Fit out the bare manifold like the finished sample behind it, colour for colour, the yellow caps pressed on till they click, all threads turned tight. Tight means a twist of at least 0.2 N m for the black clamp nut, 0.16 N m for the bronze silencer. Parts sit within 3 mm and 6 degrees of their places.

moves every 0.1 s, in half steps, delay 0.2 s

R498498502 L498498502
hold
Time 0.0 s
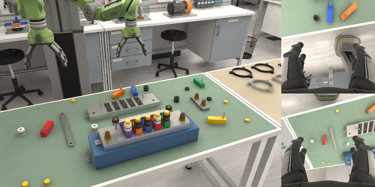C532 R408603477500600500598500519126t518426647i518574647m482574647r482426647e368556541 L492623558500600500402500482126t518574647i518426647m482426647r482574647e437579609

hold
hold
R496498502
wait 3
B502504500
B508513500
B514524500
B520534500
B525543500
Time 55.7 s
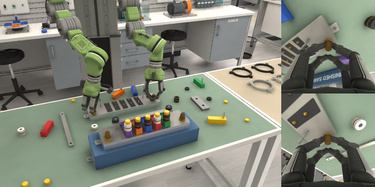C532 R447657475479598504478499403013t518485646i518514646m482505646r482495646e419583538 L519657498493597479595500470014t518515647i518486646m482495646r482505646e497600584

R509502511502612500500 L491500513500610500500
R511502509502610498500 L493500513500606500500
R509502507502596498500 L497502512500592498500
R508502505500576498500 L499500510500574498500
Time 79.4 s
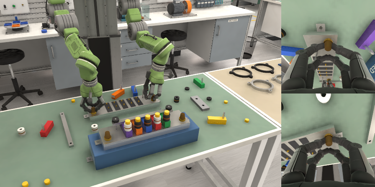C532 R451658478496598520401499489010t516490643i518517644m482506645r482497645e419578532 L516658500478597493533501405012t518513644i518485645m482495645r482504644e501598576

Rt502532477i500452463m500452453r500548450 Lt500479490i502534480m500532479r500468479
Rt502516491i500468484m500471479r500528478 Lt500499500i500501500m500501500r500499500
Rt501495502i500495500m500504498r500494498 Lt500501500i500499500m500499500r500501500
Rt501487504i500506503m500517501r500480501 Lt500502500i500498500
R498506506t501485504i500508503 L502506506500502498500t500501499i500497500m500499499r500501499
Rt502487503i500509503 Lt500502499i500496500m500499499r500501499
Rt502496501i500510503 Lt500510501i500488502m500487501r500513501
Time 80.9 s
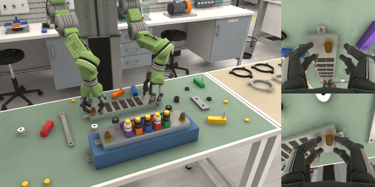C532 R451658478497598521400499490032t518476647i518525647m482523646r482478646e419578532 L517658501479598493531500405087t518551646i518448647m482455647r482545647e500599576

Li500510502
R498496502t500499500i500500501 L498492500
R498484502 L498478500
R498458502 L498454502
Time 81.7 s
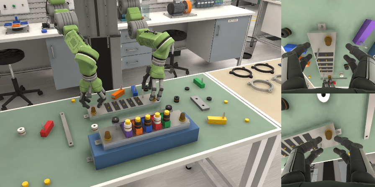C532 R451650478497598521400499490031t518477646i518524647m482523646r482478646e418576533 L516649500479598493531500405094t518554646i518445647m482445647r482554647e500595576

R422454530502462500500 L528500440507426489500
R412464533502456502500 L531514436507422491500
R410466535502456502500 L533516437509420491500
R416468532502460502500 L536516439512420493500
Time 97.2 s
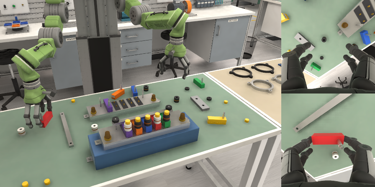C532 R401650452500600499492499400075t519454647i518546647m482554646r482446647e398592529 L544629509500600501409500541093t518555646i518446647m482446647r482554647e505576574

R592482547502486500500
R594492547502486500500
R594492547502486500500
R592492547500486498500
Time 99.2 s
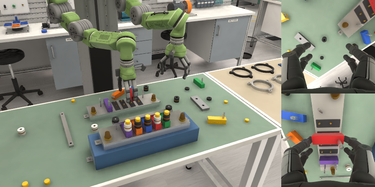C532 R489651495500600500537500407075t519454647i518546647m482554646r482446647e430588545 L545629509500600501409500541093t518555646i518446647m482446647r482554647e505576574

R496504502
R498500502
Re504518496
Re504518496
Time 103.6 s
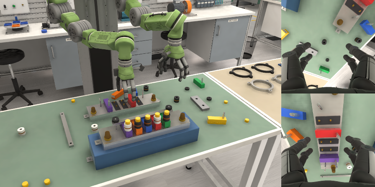C532 R487649494499600500536500407093t518445646i518555646m482554646r482446647e429589545 L543630509501600501424500565093t518555646i518446647m482446647r482554647e504579575

R402474481500524502500 L471510488500584500500
R402476481500524502500 L469510488500586500500
R402476481502526500500 L467510488500586500500
R402476481502526502500 L465510491500584500500
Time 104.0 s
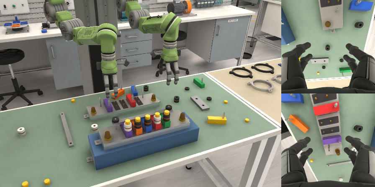C532 R470640490499600499521500402093t518445646i518555646m482554646r482446647e418588548 L537633506501600500477500597093t518555646i518446647m482446647r482554647e502582575

R402476481500524502500 L463510491500586500500
R404476481500524502500 L461510491500584500500
R408476481500524502500 L459510491500584500500
R419478484500520502500 L459510493500586500500
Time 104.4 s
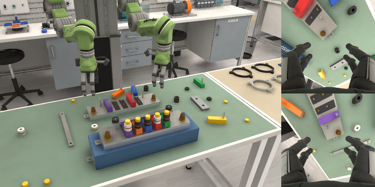C532 R446634485499600500501500400093t518445646i518555646m482554646r482446647e409586551 L529636503501600499548500588093t518555646i518446647m482446647r482554647e501586574

R435482487500516502500 L458510495500586500500
R455488491500512502500 L458510497500584500500
R474494496 L458510499500584500500
R488496501500502500500 L456510499500584500500
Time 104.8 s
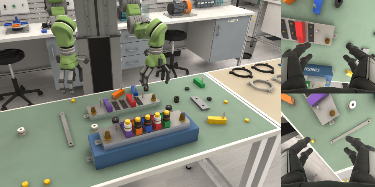C532 R428630481499600501485501401093t518445646i518555646m482554646r482446647e404584552 L520638501501600499591500540093t518555646i518446647m482446647r482554647e499590575

R496498502 L456512503500584500500
L455512515500586500500
Re502518498 L454510527502586500500e489544521
L453510546502584500500
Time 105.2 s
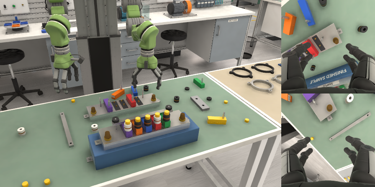C532 R425629481499600501482501402093t518445646i518555646m482554646r482446647e403583552 L512640501501600499599499486093t518555646i518446647m482446647r482554647e497593576

L453512564500584500500
L452512586500584500500
L455514596502582500500
L464524581502566500500
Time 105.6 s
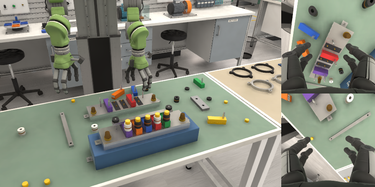C532 R425629480499600501482501402093t518445646i518555646m482554646r482446647e404584552 L500643510501600499564499423093t518555646i518446647m482446647r482554647e494600585

L476536556502544502500
L488534527502522502500
L496524506500508500500
L500514500
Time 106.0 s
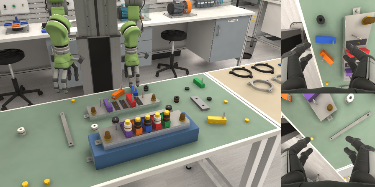C532 R425629481499600501482501402093t518445646i518555646m482554646r482446647e404584552 L493648527501600499520499402093t518555646i518446647m482446647r482554647e494604602

L500506502
hold
hold
hold
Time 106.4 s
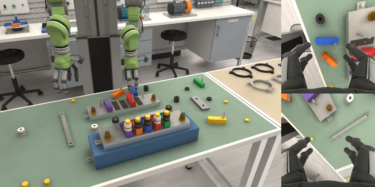C532 R425629480499600501482501402093t518445646i518555646m482554646r482446647e404584552 L492652528500600499516499401093t518555646i518446647m482446647r482554647e494605604

hold
L498514502
L496530502502498502500
L496542504
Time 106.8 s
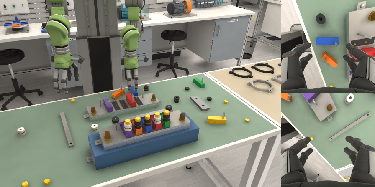C532 R425629481499600501482501402093t518445646i518555646m482554646r482446647e404584552 L492652528500600499517499401093t518555646i518446647m482446647r482554647e494605604

L496546504
L498538504
L498524502
L500512502
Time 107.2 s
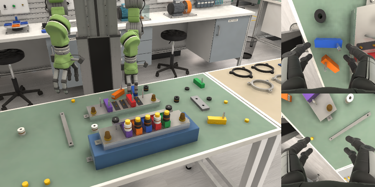C532 R425629481499600501482501402093t518445646i518555646m482554646r482446647e404584552 L491661529500600501517501402093t518555646i518446647m482446647r482554647e494607605

L500506502
hold
hold
hold
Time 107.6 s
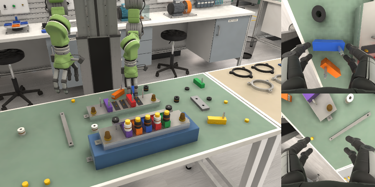C532 R425629481499600501482501402093t518445646i518555646m482554646r482446647e404584552 L491664529500600500517500402093t518555646i518446647m482446647r482554647e494607605

Lt500493501i500510501
hold
Lt500494500i500509500
Li500506499
hold
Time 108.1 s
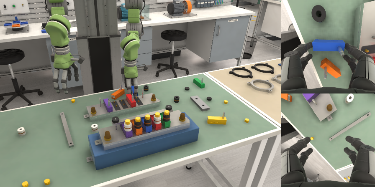C532 R425629481499600501482501402093t518445646i518555646m482554646r482446647e404584552 L491665529500600500517500402082t518550647i518452648m482446647r482554647e495607605

Lt501496500i500505499
Lt501493499i500506499
Lt501490499i500507499
Lt500489499i500508499
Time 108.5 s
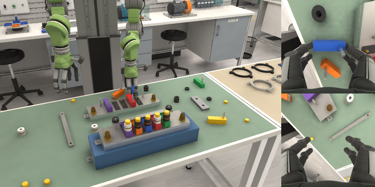C532 R425629481499600501482501402093t518445646i518555646m482554646r482446647e404584552 L491665529500600500517500402077t519549646i518456647m482446647r482554647e495607605

Lt500489499i500511499
Lt499490500i500513500
hold
L498496502
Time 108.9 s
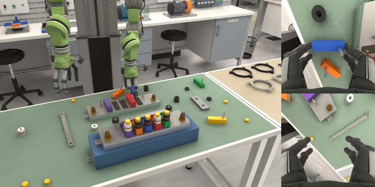C532 R425629481499600501482501402093t518445646i518555646m482554646r482446647e404584552 L491665529500600500517500402076t519545646i518454646m482446647r482554647e495607605

L498482502
L500464500
L497438490498498500500
L490420475500494500500
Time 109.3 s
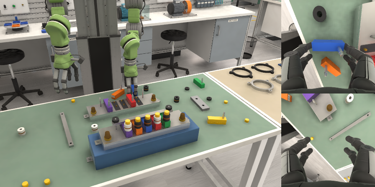C532 R425629481499600501482501402093t518445646i518555646m482554646r482446647e404584552 L491662529500600500517500402075t518545646i518454647m482446647r482554647e495607605

L482432443500490500500
L474456414500488500500
L469470400500486500500
L466474398500484500500
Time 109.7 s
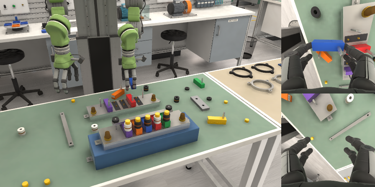C532 R425629481499600501482501402093t518445646i518555646m482554646r482446647e404584552 L489648520500600499523500403075t518545646i518454647m482445647r482554647e494604597

L467478400500484500500
L469488408498486500500
L479520439498490500500
L492550473
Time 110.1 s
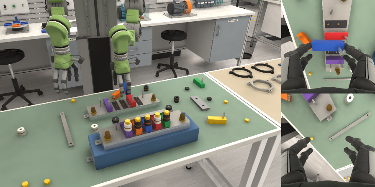C532 R425629480499600501482501402093t518445646i518555646m482554646r482446647e404584552 L481644497500600501534501406075t518545646i518454647m482445647r482554647e492600574

L500548494
L500530502
L500514504
L500506502
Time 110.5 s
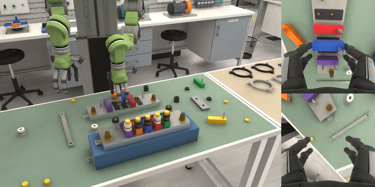C532 R425629481499600501482501402093t518445646i518555646m482554646r482446647e404584552 L480652491500600501537501407075t518545646i518454647m482445647r482554647e490601566

hold
L500500502
hold
hold
hold
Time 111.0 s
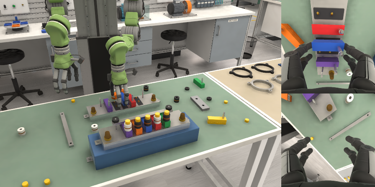C532 R425629481499600501482501402093t518445646i518555646m482554646r482446647e404584552 L479653491500600500537500407075t518545646i518454647m482445647r482554647e490601566

L500502502
L500506504
L502506504
L502506502
L500506500
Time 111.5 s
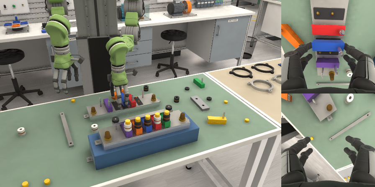C532 R425629481499600501482501402093t518445646i518555646m482554646r482446647e404584552 L480654491500600500537500407075t518545646i518454647m482445647r482554647e490602567

L500506502
L500506502
L500506502
L498504502
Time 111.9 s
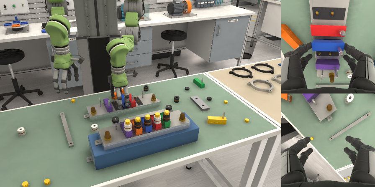C532 R425629481499600501482501402093t518445646i518555646m482554646r482446647e404584552 L480656491500600500537500407075t518545646i518454647m482445647r482554647e490602567

L500504502
L500504502
hold
hold
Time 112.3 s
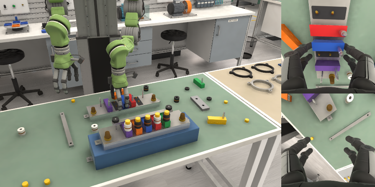C532 R425629481499600501482501402093t518445646i518555646m482554646r482446647e404584552 L480658491500600500537500407075t518545646i518454647m482445647r482554647e490603567

hold
Lt500513499i500491500
Lt500517498i500488499
Lt500520497i500487499
L500500502t500510499i500493499
Lt500500501i500501500
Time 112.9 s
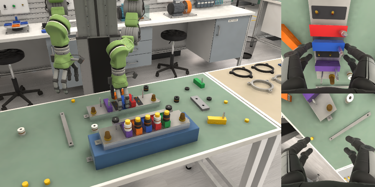C532 R425629481499600501482501402093t518445646i518555646m482554646r482446647e404584552 L480658491500600500537500407089t518554646i518449647m482445647r482554647e490603567

Lt500494502
hold
hold
Li500501500
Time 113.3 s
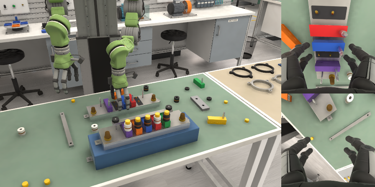C532 R425629481499600501482501402093t518445646i518555646m482554646r482446647e404584552 L480658491500600500537500407101t518561645i518444646m482445647r482554647e490603567

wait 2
R484498499498506500500 L500484502t500496501i500503501m500501500r500498500
R466498495498512500500 L500464502i500500501m500500499r500501500
R449500490498516500500 L498436504498494500500
R439500488498518502500 L499420508500482500500i500499500r500501500
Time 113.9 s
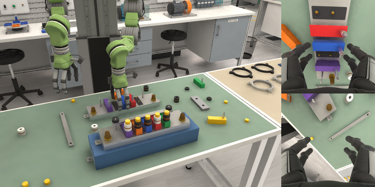C532 R423629480499600501480500402093t518445646i518555646m482554646r482446647e403584552 L480657491500600500537500407096t518558646i518446646m482446647r482554647e490602567

R449498492500514502500 L497440518500454500500
R467498494500510500500 L496472528500428502500
R486498499 L497494534502418502500
L499502534502416500500
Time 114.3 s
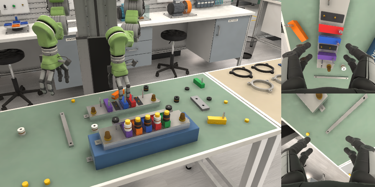C532 R412629478498600500469500405093t518445646i518555646m482554646r482446647e401584552 L479643493500600499552499415093t518555647i518446647m482446646r482554647e490598568

L501506536500416500500
L501506538500416500500
L501504540500416502500
L501504542500414502500
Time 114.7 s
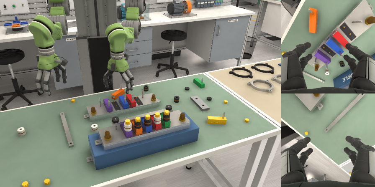C532 R410629477499600500467500406093t518445646i518555646m482554646r482446647e400584552 L479643500500600499592499462093t518554647i518446647m482446646r482554647e491596575

L501506544502416500500
L501506546502416500500
L499504546500416502500
L499506546500420500500
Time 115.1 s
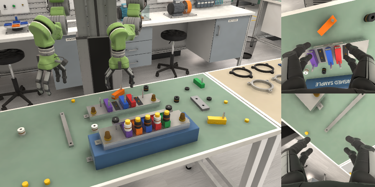C532 R410629477498600500467500406093t518445646i518555646m482554646r482446647e400584552 L479644507500600499599500517093t518554647i518446647m482446646r482554647e493593584

L499520540502436500500
L500532528500454502500
L499530516500476502500
L500522506500492500500
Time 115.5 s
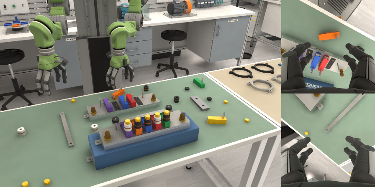C532 R410629477498600500467500406093t518445646i518555646m482554646r482446647e400584552 L479645517500600499571500570093t518554647i518446647m482446646r482554647e494591593

L500514502
hold
hold
L500500502
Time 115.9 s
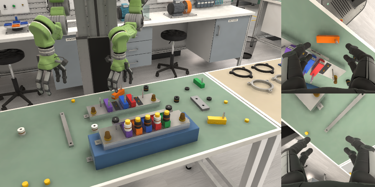C532 R410629477498600500467500406093t518445646i518555646m482554646r482446647e400584551 L479651520500600500559500581093t518554647i518446647m482446646r482554647e495592595

hold
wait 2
L498514502
L496530502500498500500
L496542502
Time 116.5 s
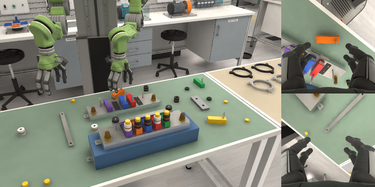C532 R410629477498600500467500406093t518445646i518555646m482554646r482446647e400584552 L479652520500600500559500581093t518554647i518446647m482446646r482554647e495592595

L496548502500498500500
L496538502
L498524502
L500512502
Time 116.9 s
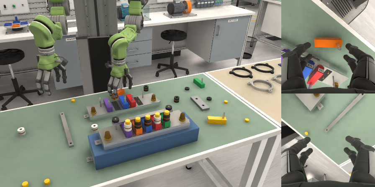C532 R410629477498600500467500406093t518445646i518555646m482554646r482446647e400584552 L479659520500600500558500581093t518554647i518446647m482446646r482554647e495595595

hold
L500500502
hold
hold
